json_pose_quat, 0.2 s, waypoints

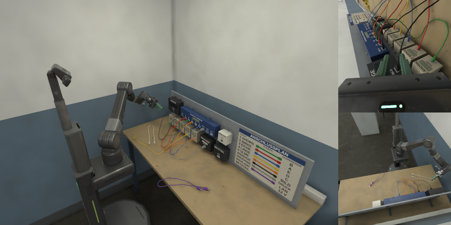R 641 238 239, 32 -83 -45, -7 46 -89, 24. Base. Camera -244 -1195 1053, 50 74 -45, 82 -57 -3
{"arm": {"position": [0.641, 0.238, 0.239], "rotation": [0.121, -0.112, 0.845, -0.509], "gripper": 0.024}, "base": [0.000, 0.000, 0.000]}

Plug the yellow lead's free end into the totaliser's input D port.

{"arm": {"position": [0.592, 0.241, 0.214], "rotation": [0.147, -0.203, 0.878, -0.408]}}
